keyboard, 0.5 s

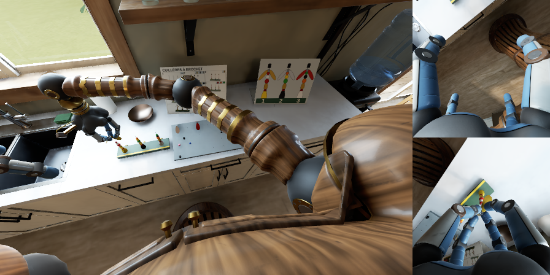R -473 568 374, 1 100 -1, -23 1 97, 5, tips 0 -13 179, 23 0 179, 1 12 180, -23 0 179. L -408 266 41, 0 100 0, 90 0 44, 195, tips 0 110 179, 110 0 179, 0 -110 179, -110 0 179. Base. Camera 750, 0 84 54, 100 0 0

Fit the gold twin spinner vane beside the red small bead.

R> a1 f7 x5
